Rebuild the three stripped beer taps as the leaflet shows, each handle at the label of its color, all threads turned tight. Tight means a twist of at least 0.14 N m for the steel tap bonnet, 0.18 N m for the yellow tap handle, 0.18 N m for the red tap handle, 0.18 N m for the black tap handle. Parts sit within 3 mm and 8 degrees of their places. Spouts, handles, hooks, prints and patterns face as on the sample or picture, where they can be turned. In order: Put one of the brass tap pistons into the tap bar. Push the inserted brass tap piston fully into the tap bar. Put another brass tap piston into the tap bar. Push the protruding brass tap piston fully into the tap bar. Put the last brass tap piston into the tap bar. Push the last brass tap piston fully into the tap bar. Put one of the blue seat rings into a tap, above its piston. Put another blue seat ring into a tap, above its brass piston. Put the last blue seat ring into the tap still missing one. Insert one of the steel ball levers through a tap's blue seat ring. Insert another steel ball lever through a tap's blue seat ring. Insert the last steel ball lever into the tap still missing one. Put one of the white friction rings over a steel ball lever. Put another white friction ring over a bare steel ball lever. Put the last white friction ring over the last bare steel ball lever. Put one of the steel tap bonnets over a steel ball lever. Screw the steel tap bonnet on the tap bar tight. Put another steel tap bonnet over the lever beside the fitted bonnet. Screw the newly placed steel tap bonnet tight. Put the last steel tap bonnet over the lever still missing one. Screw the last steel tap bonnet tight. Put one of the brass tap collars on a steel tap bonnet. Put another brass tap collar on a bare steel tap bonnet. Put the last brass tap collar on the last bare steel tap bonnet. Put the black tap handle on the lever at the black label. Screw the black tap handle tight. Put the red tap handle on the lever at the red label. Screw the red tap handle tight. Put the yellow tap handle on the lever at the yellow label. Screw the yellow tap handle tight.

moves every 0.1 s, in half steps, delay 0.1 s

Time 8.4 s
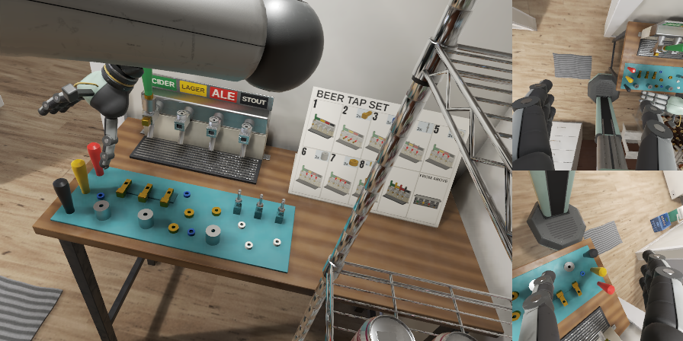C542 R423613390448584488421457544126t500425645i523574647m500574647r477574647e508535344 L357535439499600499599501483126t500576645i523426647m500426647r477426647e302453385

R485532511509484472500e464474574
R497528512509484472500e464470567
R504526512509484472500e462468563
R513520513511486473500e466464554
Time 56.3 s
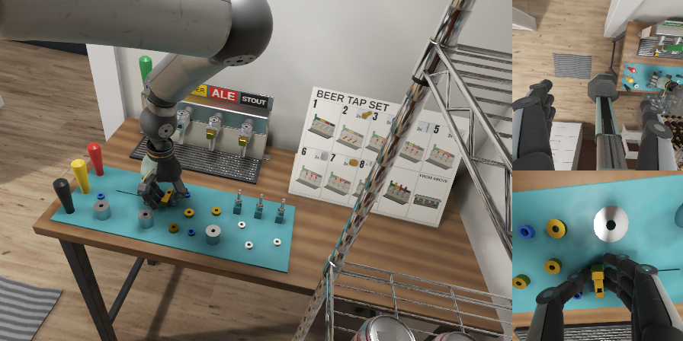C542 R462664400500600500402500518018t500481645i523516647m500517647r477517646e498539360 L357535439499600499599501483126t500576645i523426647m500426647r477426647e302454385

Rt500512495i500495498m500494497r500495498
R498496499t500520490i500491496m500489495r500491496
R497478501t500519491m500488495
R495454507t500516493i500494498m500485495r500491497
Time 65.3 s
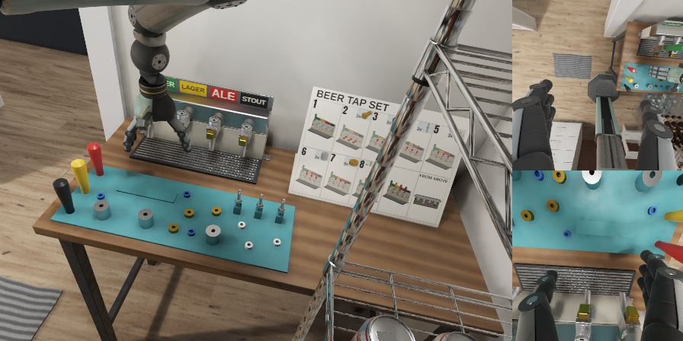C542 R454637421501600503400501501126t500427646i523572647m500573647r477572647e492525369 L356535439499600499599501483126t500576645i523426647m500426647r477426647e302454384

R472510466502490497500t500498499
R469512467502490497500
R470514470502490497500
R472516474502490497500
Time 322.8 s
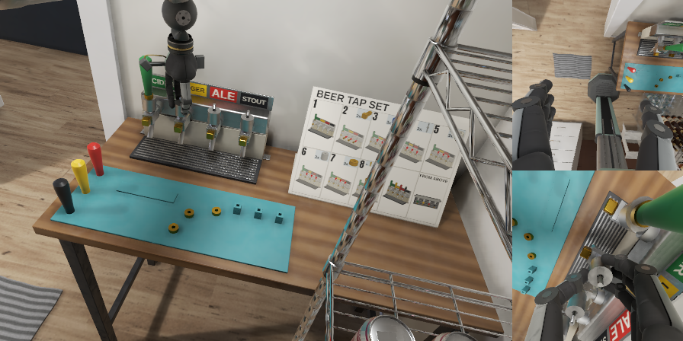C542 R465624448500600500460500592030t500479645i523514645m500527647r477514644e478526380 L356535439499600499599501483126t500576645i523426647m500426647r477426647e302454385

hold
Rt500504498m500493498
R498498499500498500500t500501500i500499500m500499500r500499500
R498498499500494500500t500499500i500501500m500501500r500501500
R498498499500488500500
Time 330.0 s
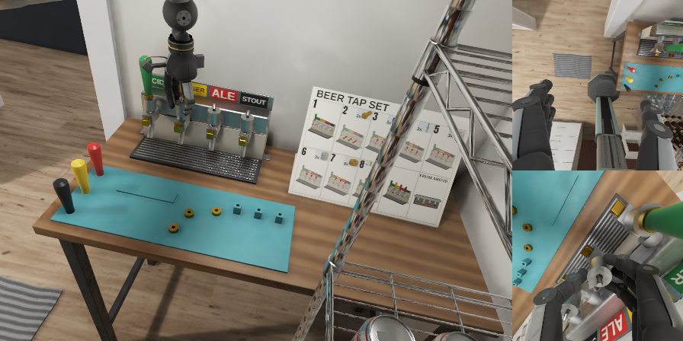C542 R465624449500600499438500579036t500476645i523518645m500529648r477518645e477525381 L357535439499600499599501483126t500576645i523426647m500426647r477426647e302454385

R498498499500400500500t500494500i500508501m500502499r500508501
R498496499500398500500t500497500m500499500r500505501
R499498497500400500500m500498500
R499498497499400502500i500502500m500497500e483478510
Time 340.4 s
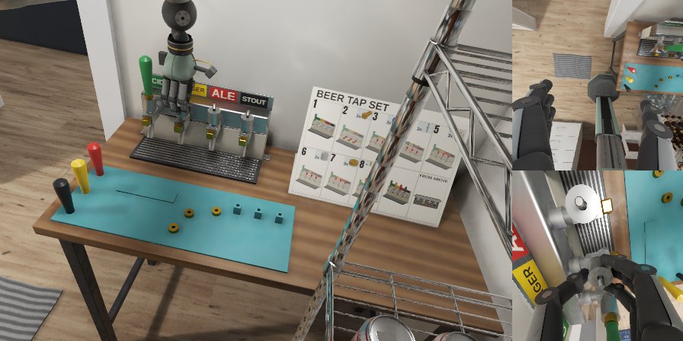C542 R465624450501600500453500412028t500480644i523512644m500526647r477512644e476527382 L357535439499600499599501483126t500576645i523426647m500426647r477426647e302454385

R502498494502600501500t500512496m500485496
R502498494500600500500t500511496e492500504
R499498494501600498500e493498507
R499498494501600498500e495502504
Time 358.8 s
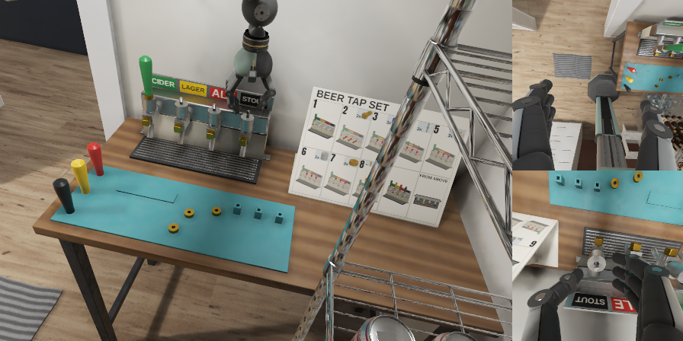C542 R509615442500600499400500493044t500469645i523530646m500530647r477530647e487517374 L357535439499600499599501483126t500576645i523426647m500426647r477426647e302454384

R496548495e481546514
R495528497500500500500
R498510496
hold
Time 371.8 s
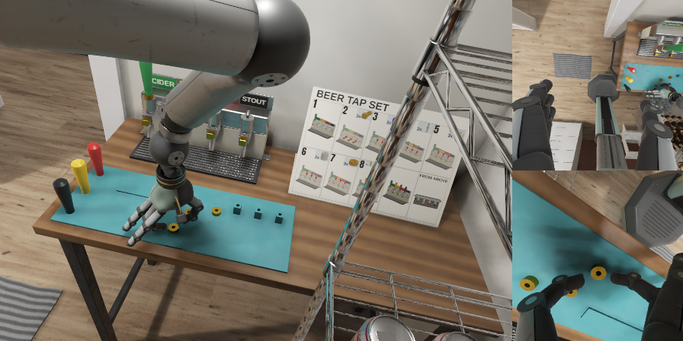C542 R471665381500600500411500454034t500473629i523603629m500525631r477602629e507538345 L357535439499600499599501483126t500576645i523426647m500426647r477426647e302454385

R497522498
R497516498
hold
hold
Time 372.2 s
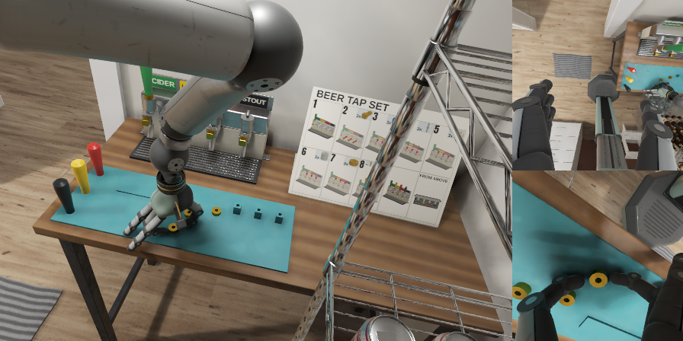C542 R471669381500600500411500454034t500473628i523603629m500525630r477602629e506540346 L357535439499600499599501483126t500576645i523426647m500426647r477426647e302454385

hold
hold
Rm500501501
Rt500500501
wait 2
Rt500503501m500497501
Rt500507501m500494501
Rt500510500m500490500
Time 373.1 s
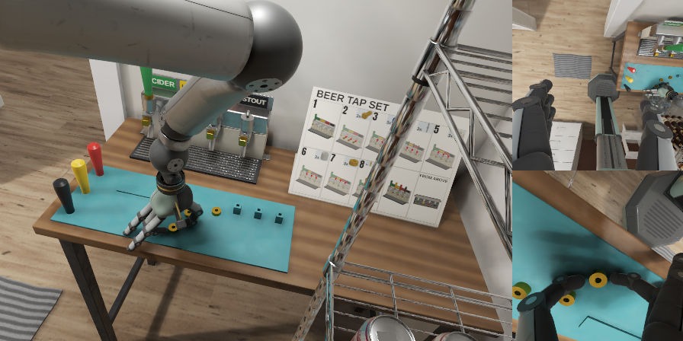C542 R471669381500600500411500454031t500474629i523603629m500523630r477602629e506540346 L357535439499600499599501483126t500576645i523426647m500426647r477426647e302454385

Rt500500499i500499501m500499500
Rt500501499i500497502m500497498r500496503
Rt500501499i500494505m500496498r500494505
R501488498i500494505r500494505
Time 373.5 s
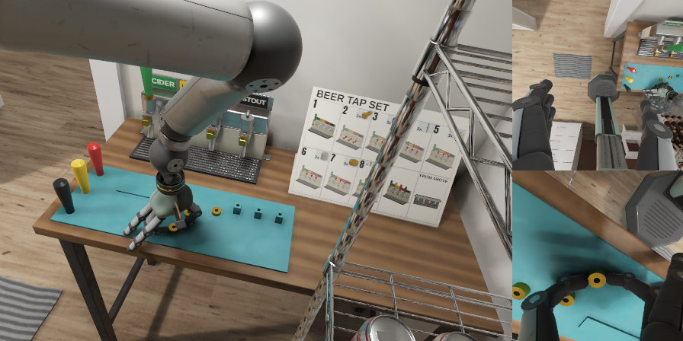C542 R471670381500600500411500454021t500479628i523600631m500517629r477601630e506541346 L357535439499600499599501483126t500576645i523426647m500426647r477426647e302454385

R503464502t500503500i500494505m500496499r500494505
R514442519500498500500t500504499i500494505m500496499r500494505
R527432542500496500500i500493505r500493505
R538430558500496500500t500504499i500493505m500495499r500493505e504458508
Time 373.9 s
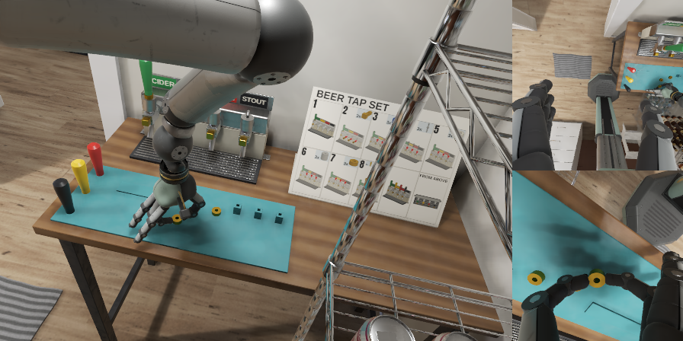C542 R474661384500600500412500453019t500480628i523594636m500517629r477595636e508537344 L357535439499600499599501483126t500576645i523426647m500426647r477426647e302454385

R542432563500496500500i500494504r500493504
R543432565500496500500i500495503r500493504
R544434564498496499500t500504499m500494498r500493504
R543432565501494498500i500497501r500493504
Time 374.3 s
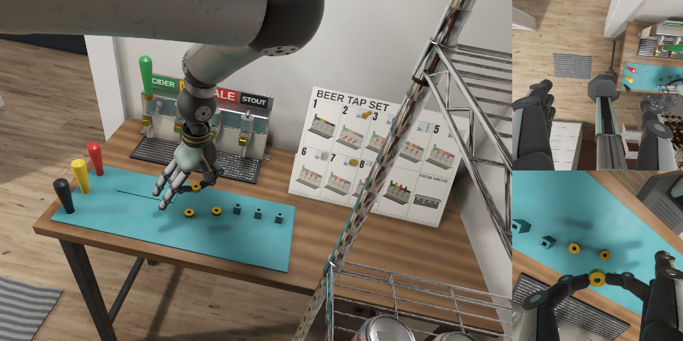C542 R483647398500600500413500450018t500481628i523587641m500517630r477586641e509528345 L357535439499600499599501483126t500576645i523426647m500426647r477426647e302454385

R543430565501494498500i500497501r500494503
R544432564i500496502m500493497
R543432565500496500500i500495502r500497501e481466538
R543432565500494500500e479468541
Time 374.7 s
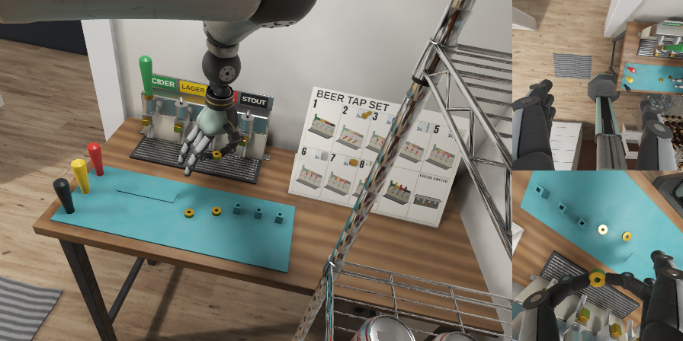C542 R495630414500600500415500447018t500481629i523582643m500517630r477579645e507520351 L357535439499600499599501483126t500576645i523426647m500426647r477426647e302454385

R543432565499494497500i500496502
R541438564499496497500
R539444570501496498500
R533462569
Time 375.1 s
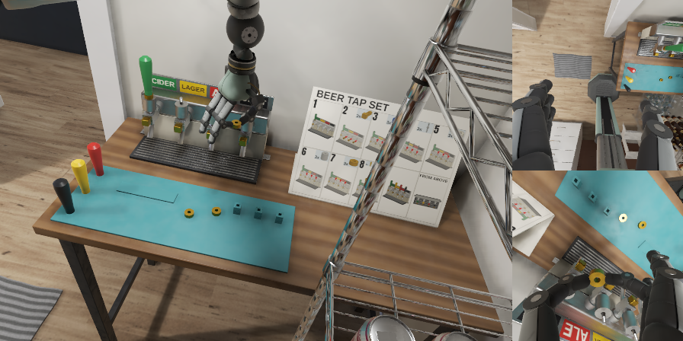C542 R504617429500600500417500444018t500481629i523578645m500517630r477578645e500515360 L357535439499600499599501483126t500576645i523426647m500426647r477426647e302454385

R525482563500498500500
R514500551
R507506536
R503504521
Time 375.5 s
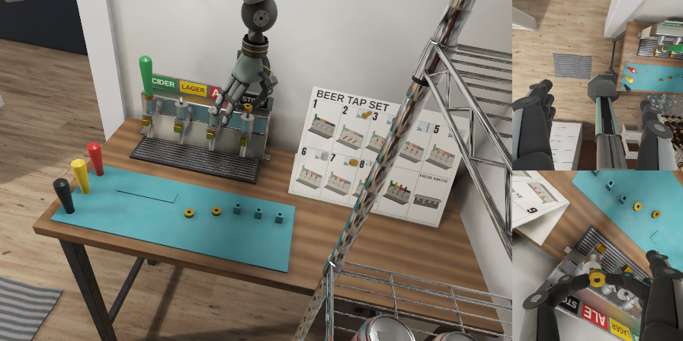C542 R508616440499600500418499443018t500481629i523578645m500517630r477578645e491517370 L357535439499600499599501483126t500576645i523426647m500426647r477426647e302454385

hold
hold
R499498494501500498500
R498498496
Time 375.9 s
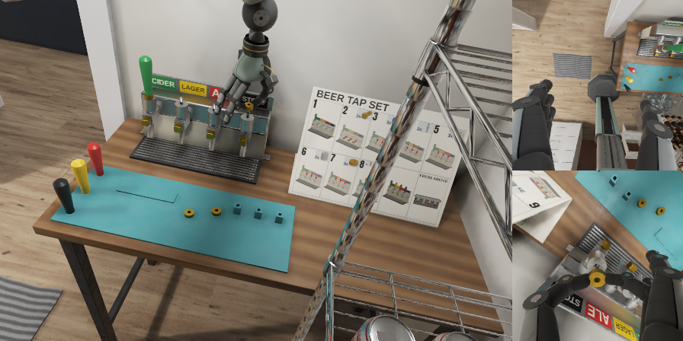C542 R509616442500600500418500443018t500481629i523578645m500517630r477578645e488519374 L357535439499600499599501483126t500576645i523426647m500426647r477426647e302454385

R497498498
hold
hold
hold
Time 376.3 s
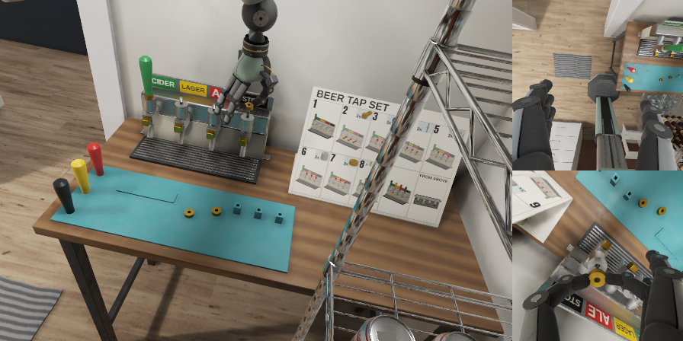C542 R509617442500600500418500443018t500481629i523578645m500517630r477578645e488519374 L357535439499600499599501483126t500576645i523426647m500426647r477426647e302454385

hold
hold
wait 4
R496498495
R496498492
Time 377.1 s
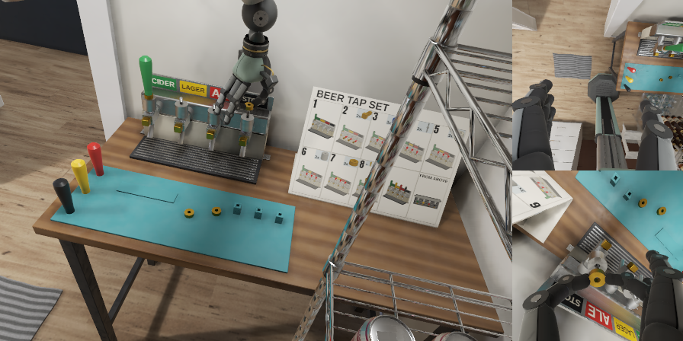C542 R509617442500600500418500443018t500481629i523578645m500517630r477578645e488519374 L357535439499600499599501483126t500576645i523426647m500426647r477426647e302454385

hold
hold
R497496498
hold
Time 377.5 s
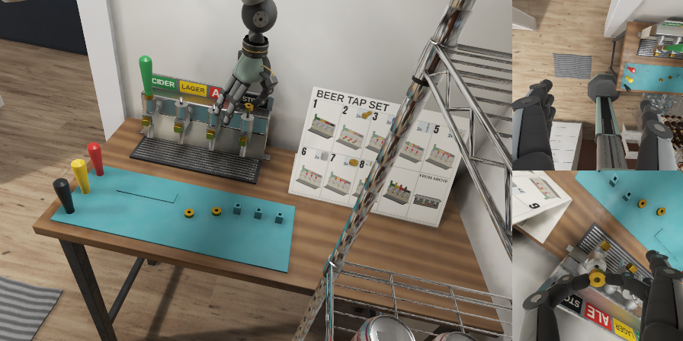C542 R509617441500600500418500443018t500481629i523578645m500517630r477578645e488519373 L357535439499600499599501483126t500576645i523426647m500426647r477426647e302454385

R498500496
R499504494
R498506496
R498506496
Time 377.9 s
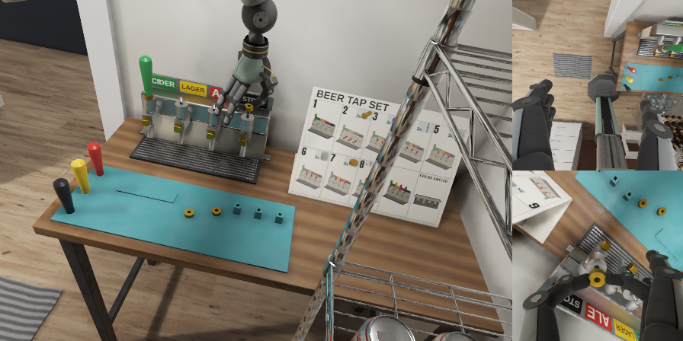C542 R509618441500600500418500443018t500481629i523578645m500517630r477578645e488520373 L357535439499600499599501483126t500576645i523426647m500426647r477426647e302454385

R496506495
R496506495
hold
hold
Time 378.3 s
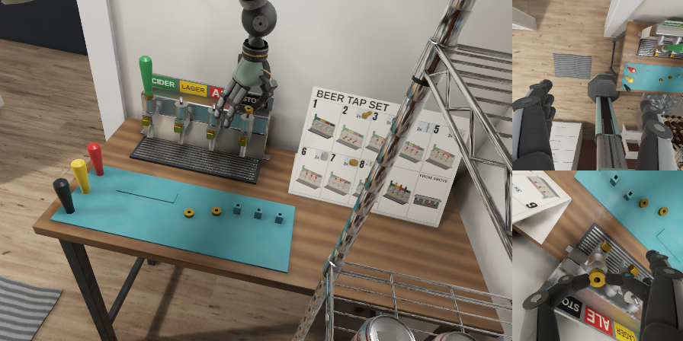C542 R509619441500600500418500443018t500481629i523578645m500517630r477578645e488521374 L357535439499600499599501483126t500576645i523426647m500426647r477426647e302454385

hold
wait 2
R498506496
R498516496
R495516497
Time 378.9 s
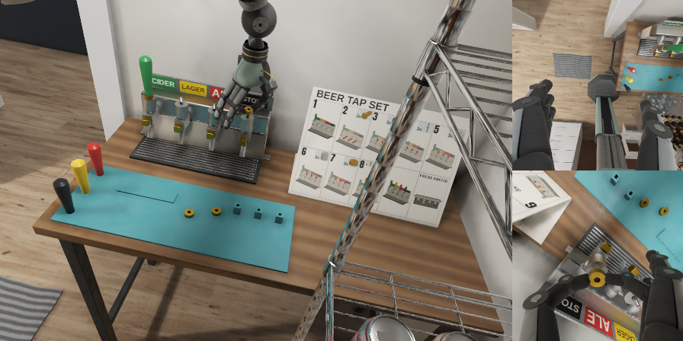C542 R509620441500600500418500443018t500481629i523578645m500517630r477578645e488521374 L357535439499600499599501483126t500576645i523426647m500426647r477426647e302454385

R497510498
hold
R496498495
hold
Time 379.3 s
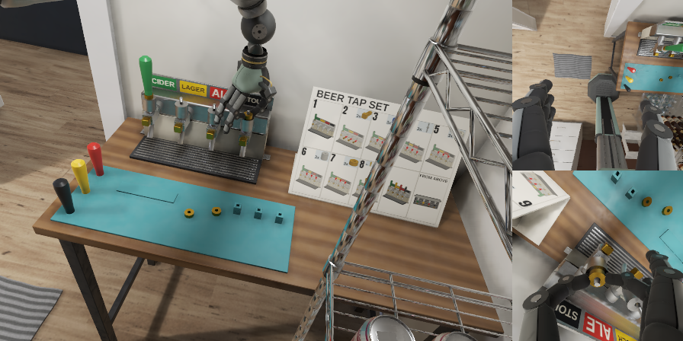C542 R509623441500600500418500443018t500481629i523578645m500517630r477578645e487523374 L357535439499600499599501483126t500576645i523426647m500426647r477426647e302454385

hold
hold
Rt500502499m500497498
Rt500499500m500499500
Rm500501500
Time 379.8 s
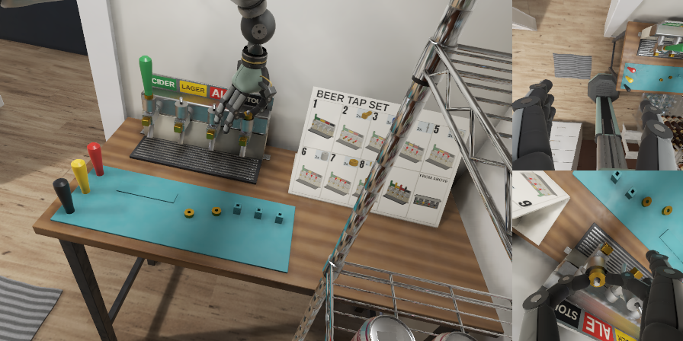C542 R509623441500600500418500443019t500480629i523578645m500517631r477578645e487523374 L357535439499600499599501483126t500576645i523426647m500426647r477426647e302454385

Rt500499500
Rt500499500m500501500
Rt500498500m500501500
Rt500494500i500502499m500505499r500502499
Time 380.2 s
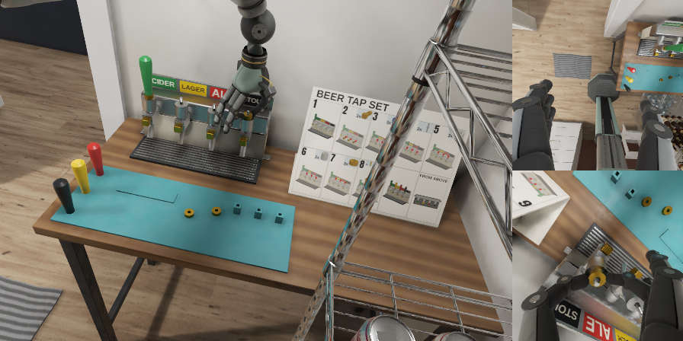C542 R509623441500600500418500443022t500479629i523578645m500518631r477578645e487523374 L357535439499600499599501483126t500576645i523426647m500426647r477426647e302454385

Rt500493500i500513493m500507500r500512494
Rt500495500i500516491r500514492
Rt500498500i500515491m500503500r500514492
Ri500512491r500513491
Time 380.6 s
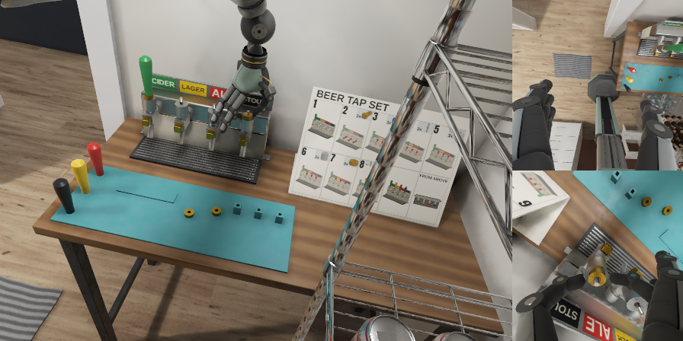C542 R509623441500600500418500443034t500473629i523592637m500525631r477591638e487523374 L357535439499600499599501483126t500576645i523426647m500426647r477426647e302454385

Ri500509492r500511492
Ri500507494
hold
R496484495r500502498
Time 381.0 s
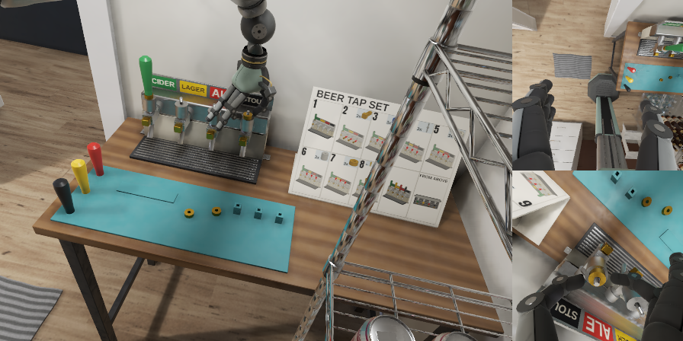C542 R509623441500600500418500443034t500473629i523601630m500525631r477601631e487523374 L357535439499600499599501483126t500576645i523426647m500426647r477426647e302454385

R497460491
R491454467
R482472430r500503498
R472502410
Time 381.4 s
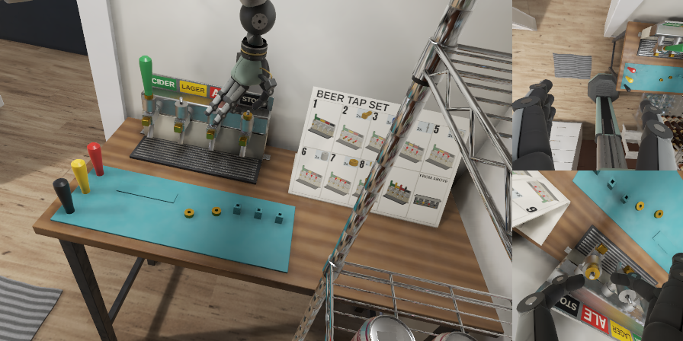C542 R508616437500600500418500443034t500473629i523602629m500525631r477601631e492518370 L356536439499600499599501483126t500576645i523426647m500426647r477426647e302454385

R462534414r500502498
R454558425r500501499
R451568437
R450572442
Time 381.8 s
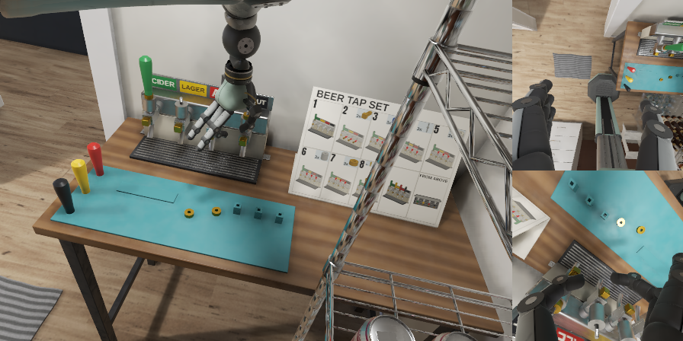C542 R500625419501600500418501443034t500473629i523602629m500525631r477603629e504519354 L357535438499600500599501483126t500576645i523426647m500426647r477426647e302454385

R450572442
R451574437
R452574436
R452572438
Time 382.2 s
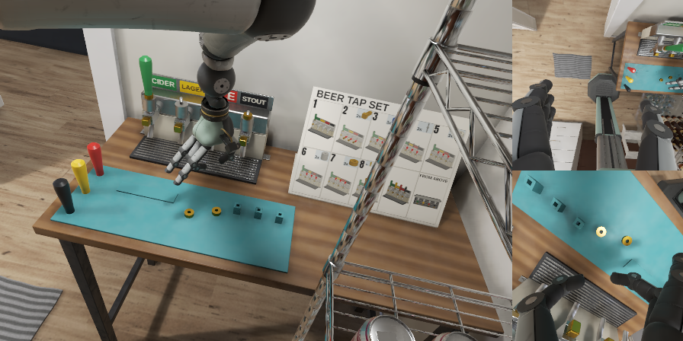C542 R489642407501600500418501443034t500473629i523602629m500525631r477603629e507526349 L357535439499600499599501483126t500576645i523426647m500426647r477426647e302454385

R453570441
R459566450
R468560461
R478548475
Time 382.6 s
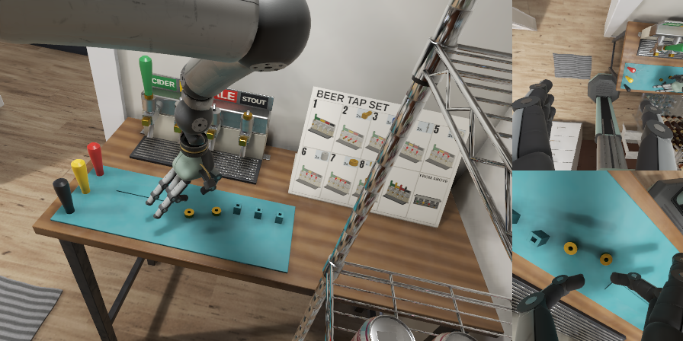C542 R480657396501600500418501443034t500473629i523602629m500525631r477603629e507534347 L357535439499600499599501483126t500576645i523426647m500426647r477426647e302454385

R489536485
R495520494
R497506498
hold
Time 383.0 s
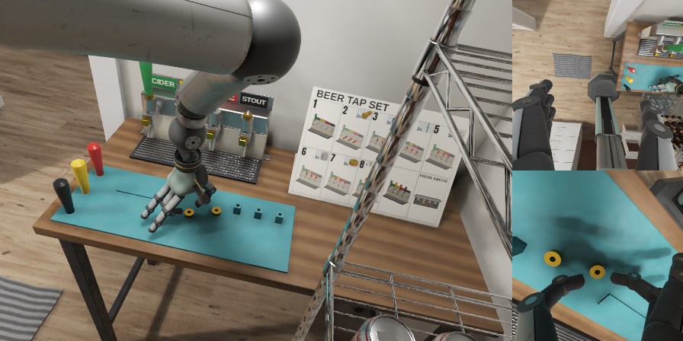C542 R478665394501600500418501443034t500473629i523602629m500525631r477603629e505539348 L357535439499600499599501483126t500576645i523426647m500426647r477426647e302454385

hold
hold
R498498499
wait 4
R498498499
hold
hold
R499510497
R499522497
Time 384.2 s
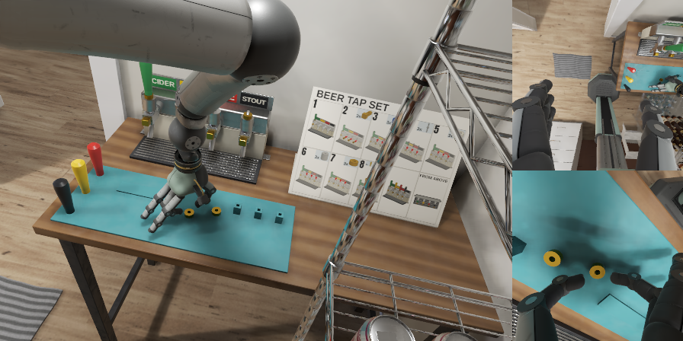C542 R478666394501600500418500443034t500473629i523602629m500525631r477603629e505540348 L357535439499600499599501483126t500576645i523426647m500426647r477426647e302454385

R499522497
R498516499e490508510
Re493502510
hold
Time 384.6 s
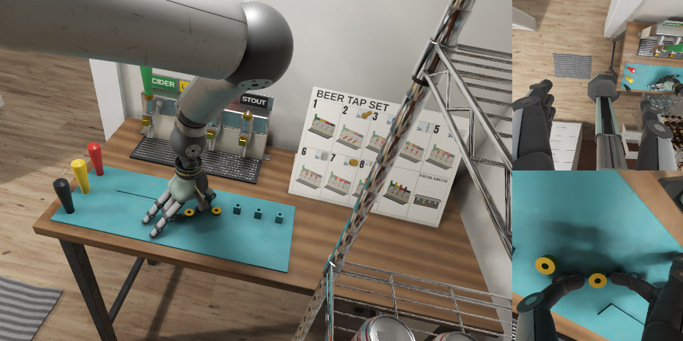C542 R479669394501600500418500443034t500473628i523602629m500525630r477603629e504542349 L357535439499600499599501483126t500576645i523426647m500426647r477426647e302454385

hold
hold
Rm500501501
Rt500500501
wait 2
Rt500503501m500497501
Rt500507500m500494500
Rt500510500m500490500
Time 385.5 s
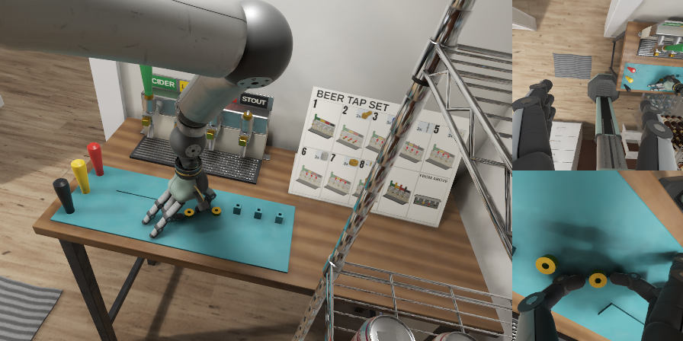C542 R479669394501600500418501443029t500476629i523602629m500522630r477603629e504541350 L357535439499600499599501483126t500576645i523426647m500426647r477426647e302454385

Rt500500499m500499500r500499501
Rt500501499i500496504m500497498r500495504
Rt500501499i500494505m500496498r500494505
R498488499i500494505r500494505
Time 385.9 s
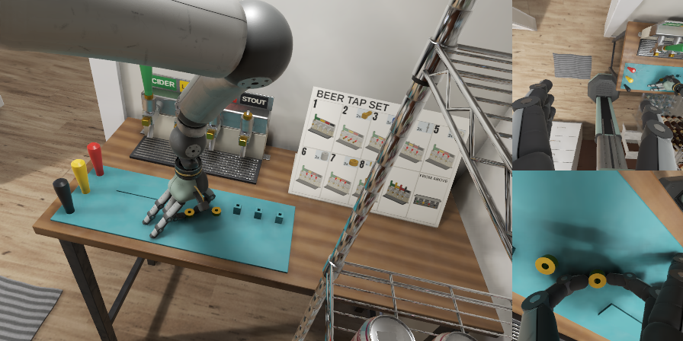C542 R478669393500600500418500443021t500479628i523601631m500518629r477601631e503542350 L357535439499600499599501483126t500576645i523426647m500426647r477426647e302454385

R499464502t500503499i500494505m500496499r500494505
R500442517500500500500t500504499i500494505m500496499r500494505
R505426539i500494505r500493505
R507420553t500504499i500493505r500493505
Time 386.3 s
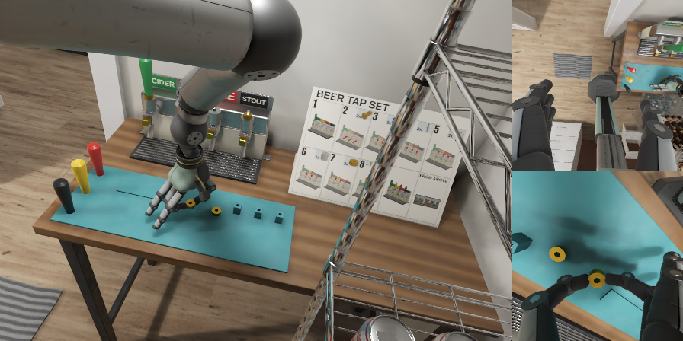C542 R479659398500600500418500443019t500480628i523594637m500517629r477593637e505536349 L357535439499600499599501483126t500576645i523426647m500426647r477426647e302454385

R506418562m500495499r500493504
R506422562r500493504e487462533
R506422562i500498501m500494498r500494504
R509420562t500504498i500498501r500493503
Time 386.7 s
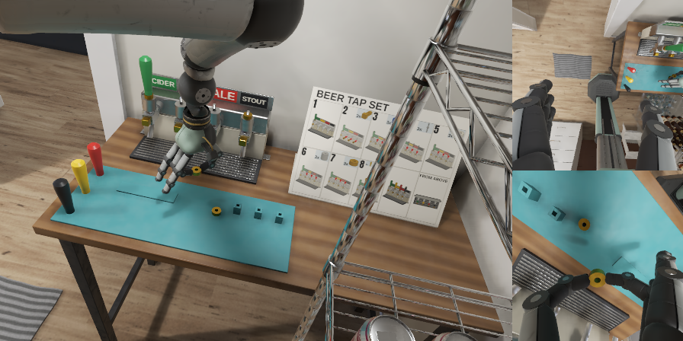C542 R481641411500600500418500443019t500481629i523588640m500517630r477585642e504528354 L357536439499600499599501483126t500576645i523426647m500426647r477426647e302454385

R509420562
R507422561i500497502r500498501
R506422562t500504499i500496502r500497501
R506426565
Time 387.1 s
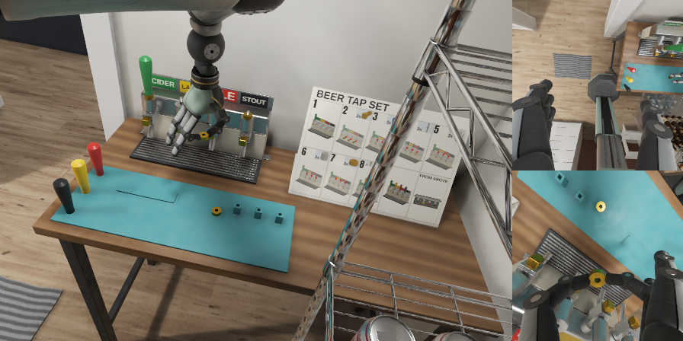C542 R484624425500600500418500443018t500481628i523585642m500517630r477580644e500521360 L357535439499600499599501483126t500576645i523426647m500426647r477426647e302454385

R507438568
R508456566i500498501m500494497
R508478563
R507496551i500497501
